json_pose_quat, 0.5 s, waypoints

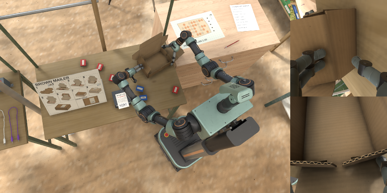R 647 -101 26, 0 66 -75, 100 -3 -2, 126, tips 0 -88 138, 12 84 141, -12 75 146. L 639 158 75, 15 -83 -54, 15 55 -82, 45, tips 0 32 145, 12 -30 146, -12 -31 147. Base. Camera 40 595 1601, 24 -22 -95, -54 -84 6
{"right": {"position": [0.647, -0.101, 0.026], "rotation": [0.253, -0.676, -0.648, -0.245], "gripper": 0.126, "thumb": [0.000, -0.088, 0.138], "index": [0.012, 0.084, 0.141], "middle": [-0.012, 0.075, 0.146]}, "left": {"position": [0.639, 0.158, 0.075], "rotation": [0.101, 0.032, 0.876, -0.471], "gripper": 0.045, "thumb": [0.000, 0.032, 0.145], "index": [0.012, -0.030, 0.146], "middle": [-0.012, -0.031, 0.147]}, "base": [0.000, 0.000, 0.000]}

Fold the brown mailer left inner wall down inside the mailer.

{"right": {"position": [0.646, -0.100, 0.023], "rotation": [0.257, -0.677, -0.646, -0.240], "thumb": [0.000, -0.086, 0.139], "index": [0.012, 0.078, 0.145], "middle": [-0.012, 0.077, 0.145]}, "left": {"position": [0.634, 0.118, 0.076], "rotation": [0.104, 0.023, 0.916, -0.386], "gripper": 0.047, "index": [0.012, -0.032, 0.147], "middle": [-0.012, -0.032, 0.146]}}
